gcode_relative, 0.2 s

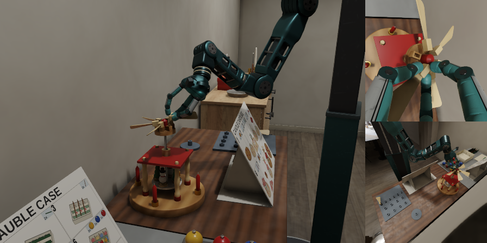R 382 434 309, 51 39 -76, 83 -47 31, 13, tips 0 -15 152, 14 8 152, -12 7 153. Base. Camera -150 1357 612, 45 -84 -29, -88 -47 -1

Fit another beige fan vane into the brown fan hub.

G91 G1 X-0.4 Y-0.4 Z-1.6 A0.0 B0.0 C0.0 S0.0
